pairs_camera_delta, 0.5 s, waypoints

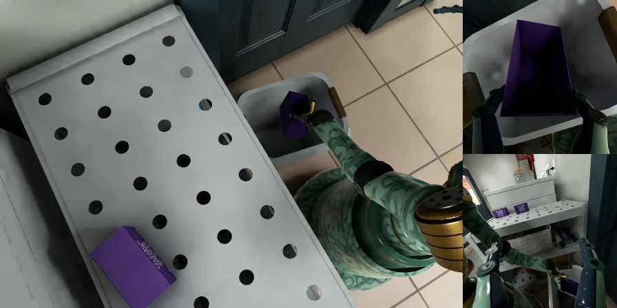R 437 -249 676, -93 37 -5, -36 -86 36, 83, tips 0 -50 96, 0 49 97. L 229 -118 1107, -11 -17 98, 98 15 14, 65, tips 0 37 97, 0 -38 97. Camera 1480, 3 -24 -97

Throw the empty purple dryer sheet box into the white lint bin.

R: position x=-2 y=+11 z=+45 rotation rx=+0.2 ry=+0.0 rz=+0.0 | L: position x=-2 y=+11 z=+45 grip=-15 thumb thumb_x=+0 thumb_y=-15 thumb_z=+0 index index_x=+0 index_y=+26 index_z=-2
